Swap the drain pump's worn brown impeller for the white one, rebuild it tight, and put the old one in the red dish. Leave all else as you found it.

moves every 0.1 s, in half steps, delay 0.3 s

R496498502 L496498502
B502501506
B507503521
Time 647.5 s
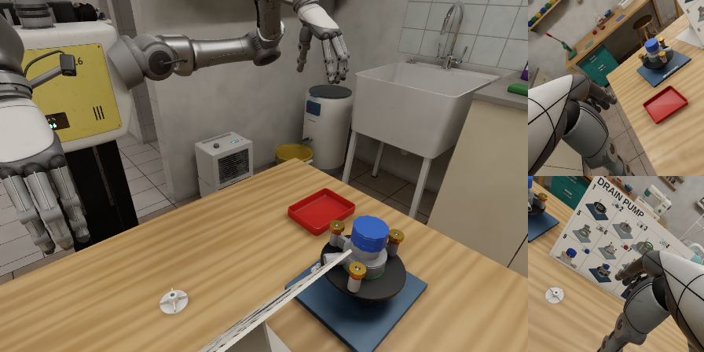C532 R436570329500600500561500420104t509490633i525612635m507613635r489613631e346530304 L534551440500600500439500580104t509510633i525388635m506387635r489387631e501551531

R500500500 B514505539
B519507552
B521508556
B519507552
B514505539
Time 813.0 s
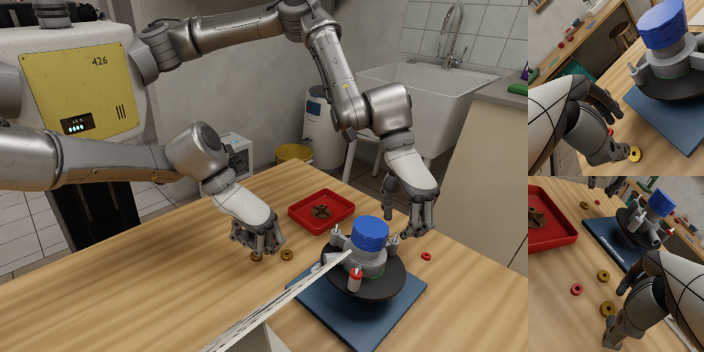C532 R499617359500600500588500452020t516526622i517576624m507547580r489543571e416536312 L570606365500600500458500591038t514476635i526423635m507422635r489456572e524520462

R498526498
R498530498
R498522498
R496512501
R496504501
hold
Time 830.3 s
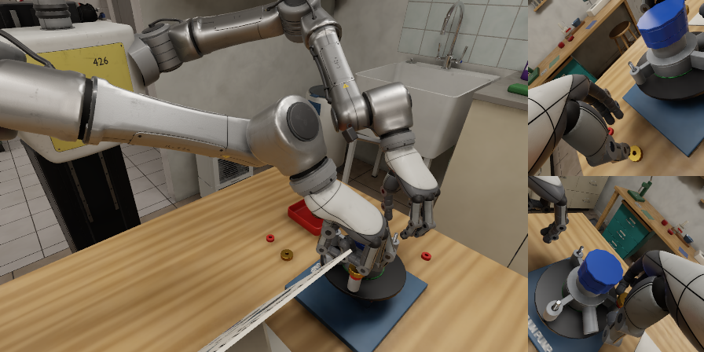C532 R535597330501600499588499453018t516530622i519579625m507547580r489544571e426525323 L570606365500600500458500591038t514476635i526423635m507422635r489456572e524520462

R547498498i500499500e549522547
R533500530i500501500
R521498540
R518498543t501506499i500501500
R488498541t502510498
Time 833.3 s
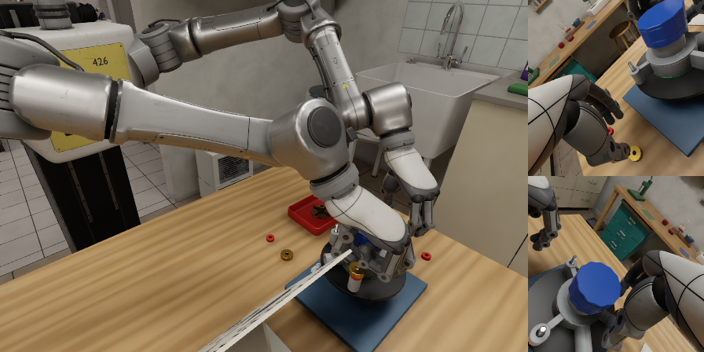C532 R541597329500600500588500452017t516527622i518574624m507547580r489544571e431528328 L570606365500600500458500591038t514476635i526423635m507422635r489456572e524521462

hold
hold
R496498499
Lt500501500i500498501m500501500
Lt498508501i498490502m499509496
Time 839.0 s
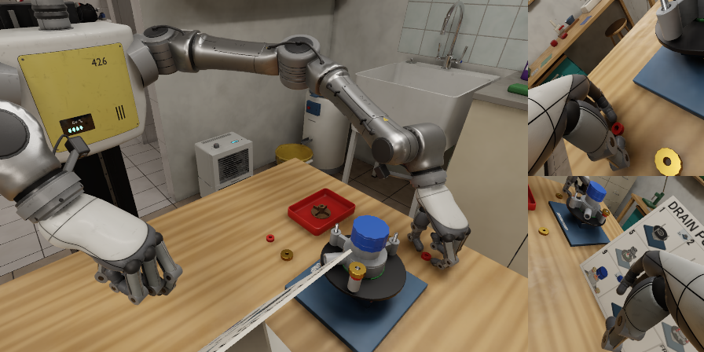C532 R462591315500600499597500474023t515524622i517578624m507547580r489544571e355514296 L586623359500600500463500593013t516470622i518429623m507453581r489457572e523546447

Lt501495500i501505500
Lt501495500
Lt500499499i500502499m500500499r500500499
Lt500499499m500500497r500500497
hold
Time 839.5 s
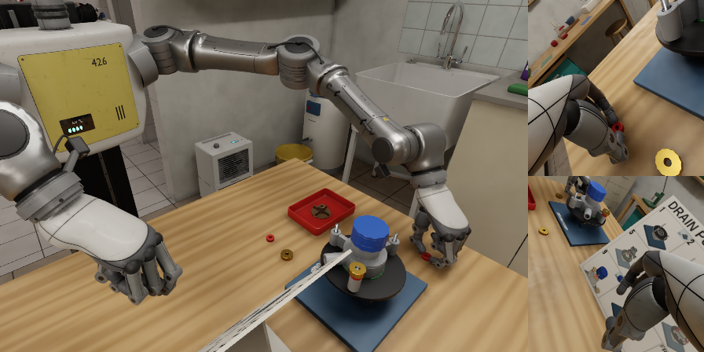C532 R462591315500600499597500474023t515524622i517578624m507547580r489544571e355514295 L586623359500600500463500593004t517463622i519433624m507453581r489457572e523546447

Li500501500m500500497r500500497
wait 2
L497486503
L497470503
L498448502e497470497
L494434501
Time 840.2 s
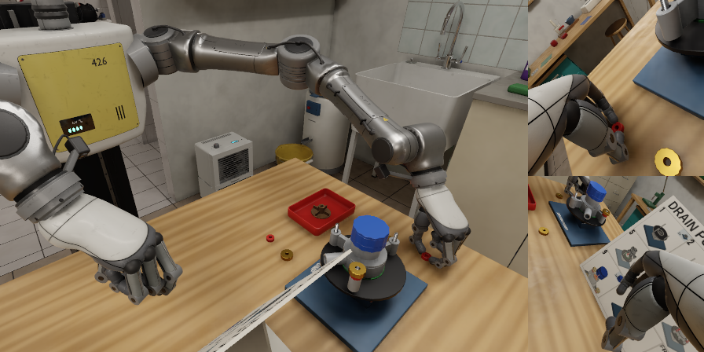C532 R462591315500600499597500474023t515524622i517578624m507547580r489544571e355514296 L586623359500600500463500593005t517464622i518433623m507453577r489457568e523546447

L473416489
L451410480
L430412468
L416424461e486430491
L409434456e481434486
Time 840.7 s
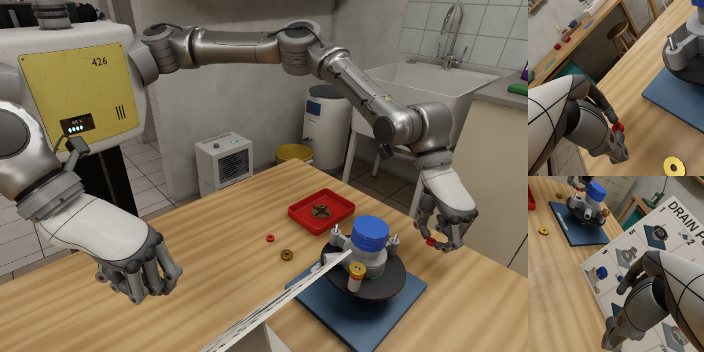C532 R462591315500600499597500474023t515524622i517578624m507547580r489544571e355514295 L584610358500600500463500593005t517464622i518433624m507453576r489457568e524536450

L413442457e479444480
L434472471
L460502484
L482512494
hold
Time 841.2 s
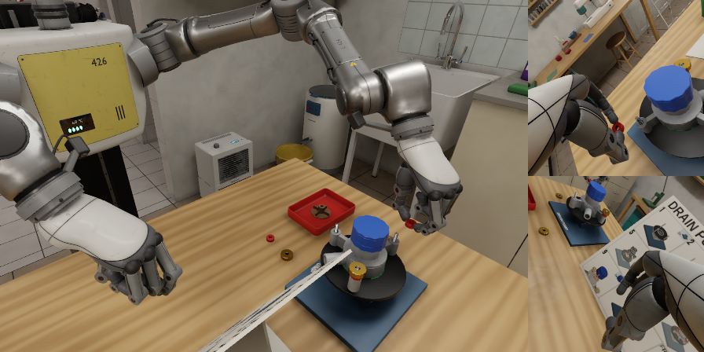C532 R462591315500600500597500474023t515524622i517578624m507547580r489544571e355514296 L564591348501600500463500593005t517464622i518433624m507453576r489457568e520517450

hold
hold
L497502503
L499506504
L499506504
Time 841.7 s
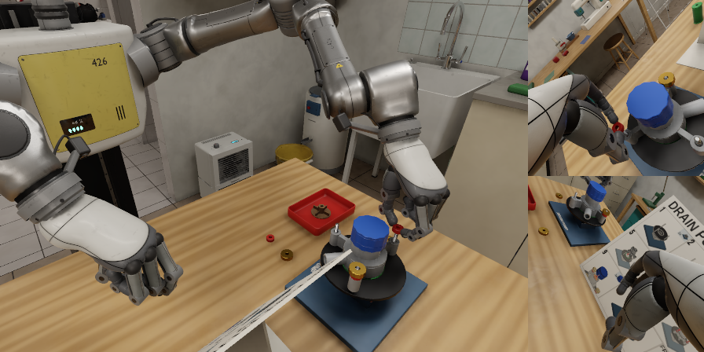C532 R462591315500600499597500474023t515524622i517578624m507547580r489544571e355514296 L559592345500600500463500593005t517464622i518433624m507453576r489457568e519515448

L498504502
L498506502
L498506502
L498506502
L498508502
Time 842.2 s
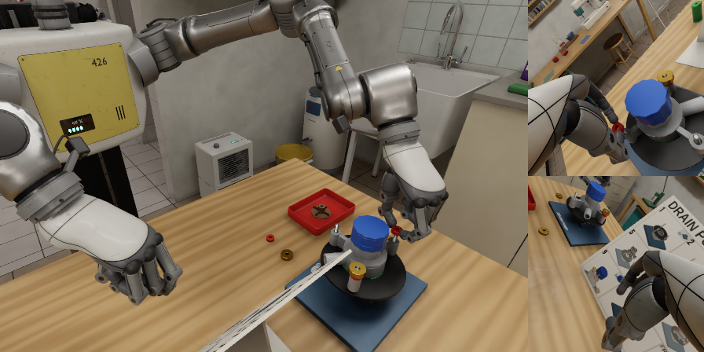C532 R462591315500600499597500474023t515524622i517578624m507547580r489544571e355514296 L559593345500600500463500593005t517464622i518433624m507453576r489457568e519516448

L498510502
L498512502
L497510503
L497508503
L498504502
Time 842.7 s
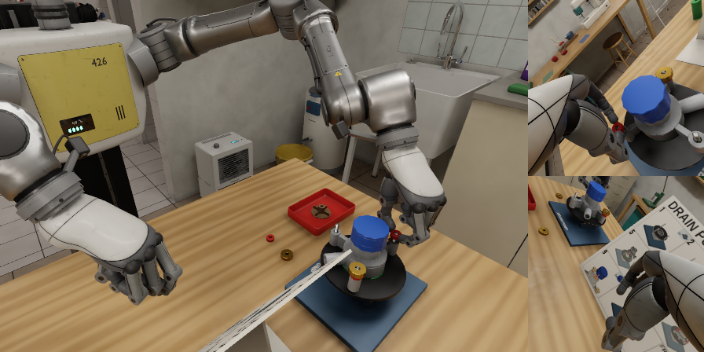C532 R462591315500600499597500474023t515524622i517578624m507547580r489544571e355514296 L559596345500600500463500593005t517464622i518433624m507453576r489457568e520517448

hold
hold
Lm500500499r500499499
Lt500499500i500501500r500500499
Lt500501500i500499500m500500501r500501500
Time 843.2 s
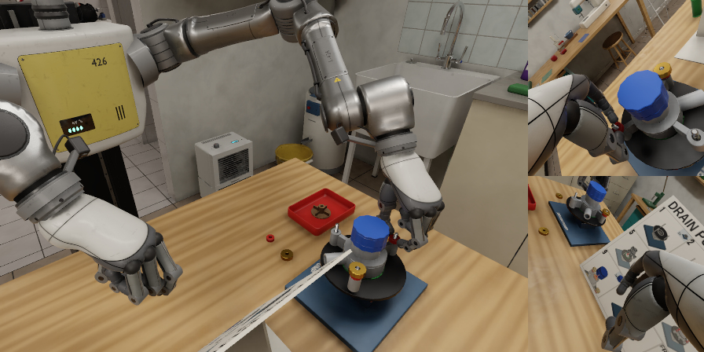C532 R462591315500600499597500474023t515524622i517578624m507547580r489544571e355514296 L559598345500600500463500593005t517464622i518433624m507453576r489456567e520518448

Lm500500501r500501501
Lt500501500i500499500
Lt500502500i500499500
Lt500503500i500497500
Lt499505500i499496500
Li499498500m500500502r500500502
Lm500500503r500500503
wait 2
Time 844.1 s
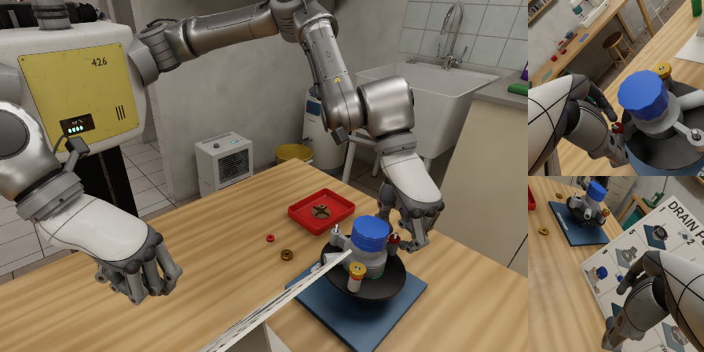C532 R462591315500600499597500474023t515524622i517578624m507547580r489544571e355514296 L559598345500600500463500593011t517468622i518428624m507453577r489457568e520518448

L498476502
L498454502m500500501
L497440503e494478499
L497442507t500502500i500499500e494478499
L507460521t499504500i499496500e499486513
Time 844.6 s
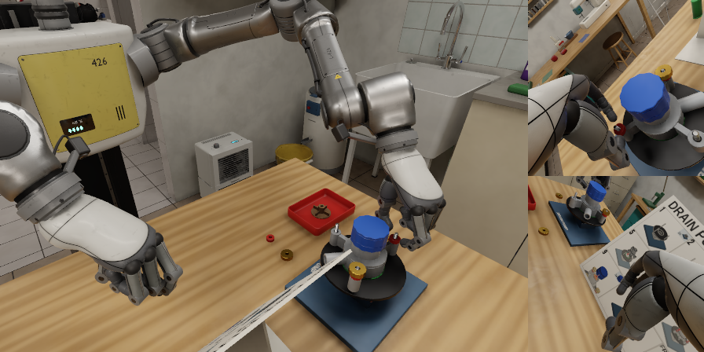C532 R462591315500600500597500474023t515524622i517578624m507547580r489544571e355514296 L559595345500600500463500593013t516470622i518428624m507453579r489457571e520518448

L515490542r500500501
L525528560i500497500
L529558569
L530574575t500501500
L528578574e517536541
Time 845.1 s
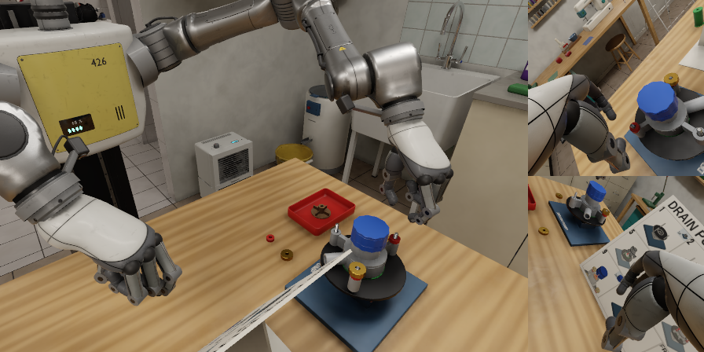C532 R462591315500600500597500474023t515524622i517578624m507547580r489544571e355514296 L561587351501600500463500593018t516473622i517425624m507453580r489457571e519512453

L524584564e516540525
L519586549e513544512
L508576529e510544498
L503556512e506534489
L497530503
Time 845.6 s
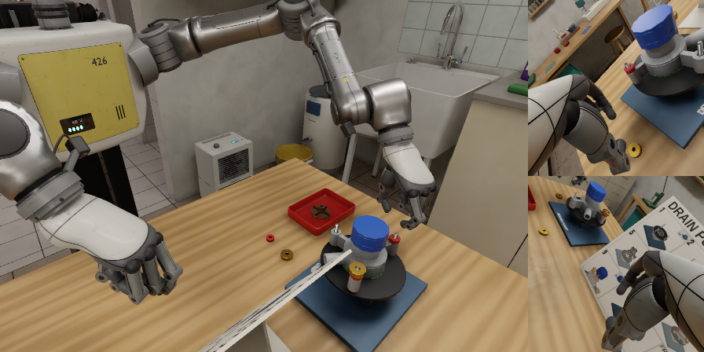C532 R462591315500600499597500474023t515524622i517578624m507547580r489544571e355514295 L569607368500600500463500593020t516474622i517424624m507453580r489457572e524520465

hold
L496498501
hold
hold
L500512502i500501500
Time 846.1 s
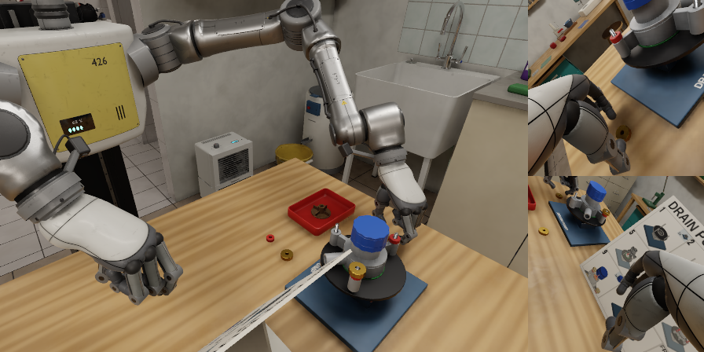C532 R462591315500600499597500474023t515524622i517578624m507547580r489544571e355514295 L570617371500600500463500593020t516474622i517424624m507453580r489457572e525526465

L502526502t500497500i500504499m500500499r500499499
L502530502t500499500i500501500m499500500
L498524500
L496512501r500500501
hold
Lm501500500
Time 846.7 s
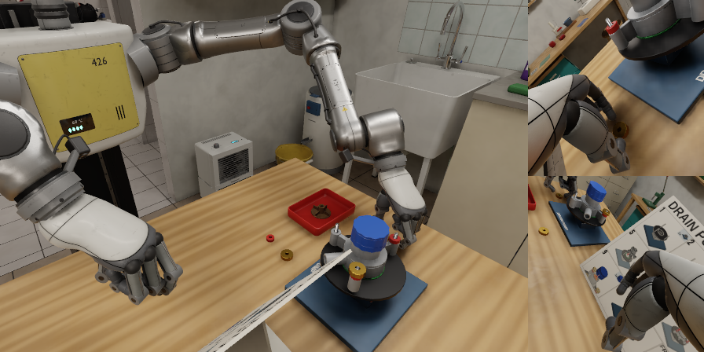C532 R462591315500600499597500474023t515524622i517578624m507547580r489544571e355514295 L571622371500600500463500593017t516473622i517426623m507453580r489456571e526529464

Lt500498500i500501500
Lt501495500i501505500
hold
Lt501495500
Lt501495500i500504500
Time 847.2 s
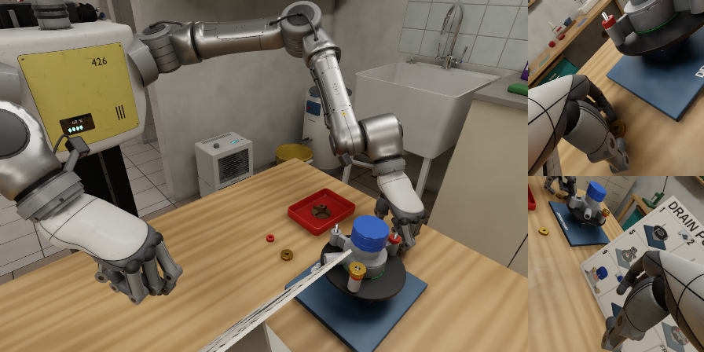C532 R462591315500600499597500474023t515524622i517578624m507547580r489544571e355514295 L571623371500600500463500593017t516472622i517426623m507453580r489456572e526530463

Lt500498500i500502500r500500499
Lt500497499i500503499m500500497r500500497
hold
Lt500496499i500505499m500500496r500500497
Lt500496499m500500497r500500497
Lt500496499m500500497r500500497
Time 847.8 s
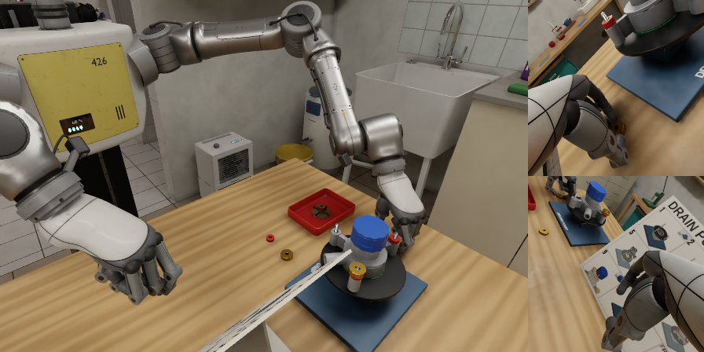C532 R462591315500600499597500474023t515524622i517578624m507547580r489544571e355514295 L571623370500600500463500593011t517468623i518429623m507453579r489456571e526530463

L498498502t500496499i501504499m500500497r500500497
L498486502
L498470502t500496499m500499498r500499498
L496448501
L496432499e495470505
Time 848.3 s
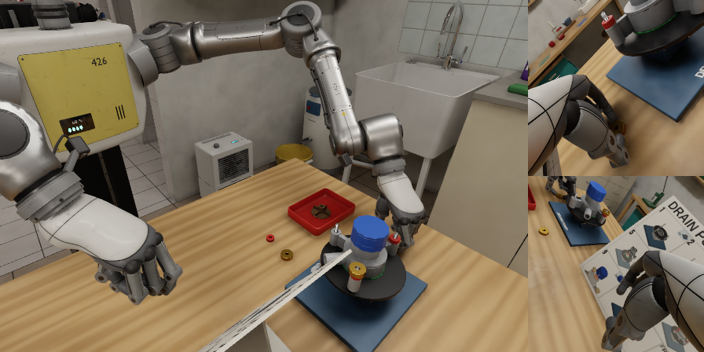C532 R462591315500600499597500474023t515524622i517578624m507547580r489544571e355514295 L571623371500600500463500593010t517468622i518430623m507453574r489456566e526530463

L492414491e492460500
L484398475e490456490
L472406447e487464466
L461424422e484474442
L454438410e480480427
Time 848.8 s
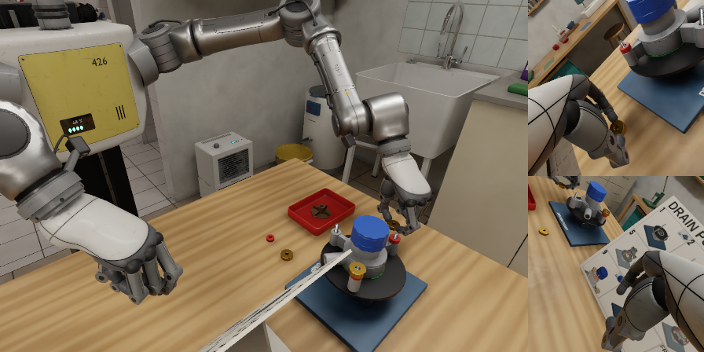C532 R462591315500600499597500474023t515524622i517578624m507547580r489544571e355514295 L570610370500600500463500593011t517468622i518430623m507452572r489455564e525523466

L456448411e480488425
L466478436e485502440
L480506463e493514459
L491512488
L498506498
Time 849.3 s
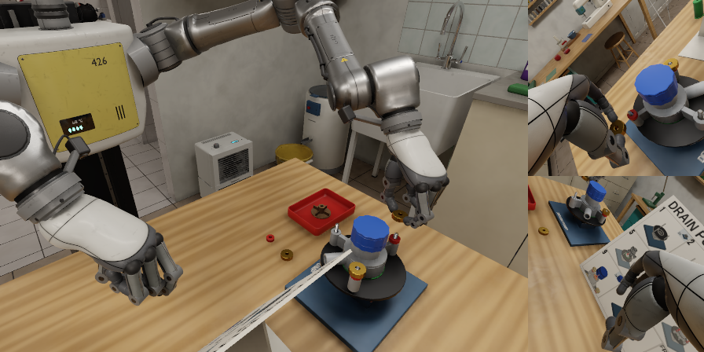C532 R462591315500600499597500474023t515524622i517578624m507547580r489544571e355514295 L562591351500600500463500593011t517468622i518430623m507452572r489455564e520514453

hold
hold
hold
L498500502
L498502502
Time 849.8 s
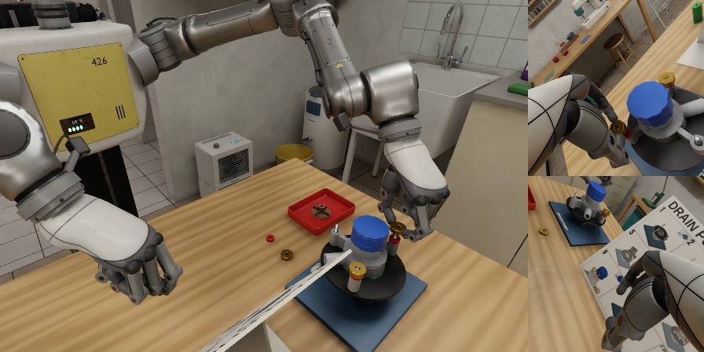C532 R462591315500600499597500474023t515524622i517578624m507547580r489544571e355514295 L559592345500600500463500593011t517468622i518430623m507452572r489455564e519515448

L498504502
L498504502
L497506503
L497506503
L498504502
L498504502
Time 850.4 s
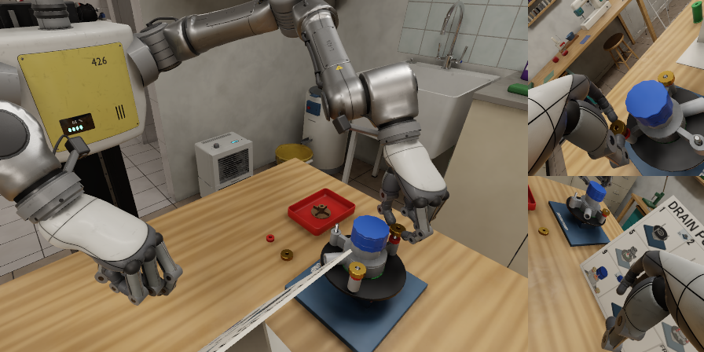C532 R462591315500600499597500474023t515524622i517578624m507547580r489544571e355514295 L559593345500600500463500593011t517468622i518430623m507452572r489455564e519516448

hold
hold
hold
Lt500498499i500502499
Lt500501500i500501500
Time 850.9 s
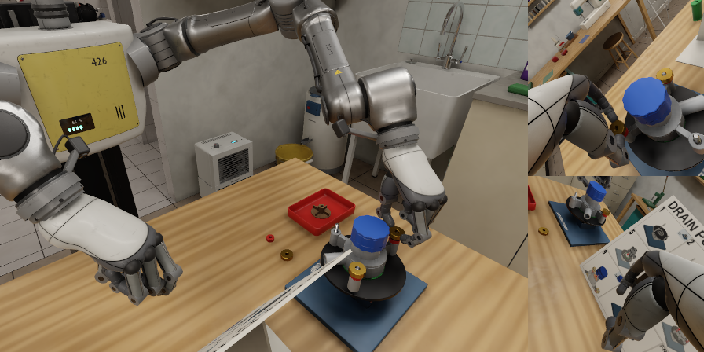C532 R462591315500600499597500474023t515524622i517578624m507547580r489544571e355514295 L559595345500600500463500593011t517468622i518430623m507452572r489455564e520517448

Li500499500
Lt500501500
Lt500501500i500499500
Lt500502500i500499500
Lt500503500i500497500
